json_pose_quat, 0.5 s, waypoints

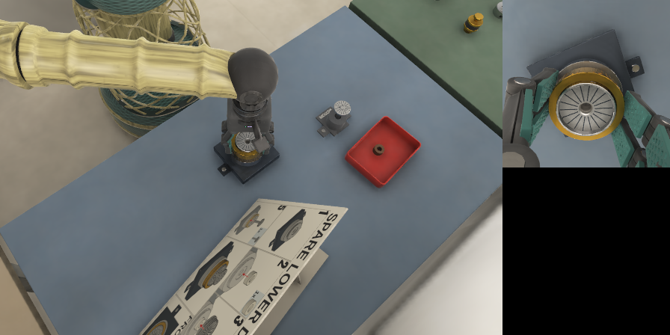R 802 -51 66, -1 1 -100, -54 -84 0, 68. Camera 1093 -262 776, -30 24 -92, 55 84 4
{"arm": {"position": [0.802, -0.051, 0.066], "rotation": [0.002, -0.959, 0.283, 0.004], "gripper": 0.068}}

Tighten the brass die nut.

{"arm": {"position": [0.803, -0.049, 0.066], "rotation": [-0.002, -0.701, 0.713, 0.001], "gripper": 0.053}}
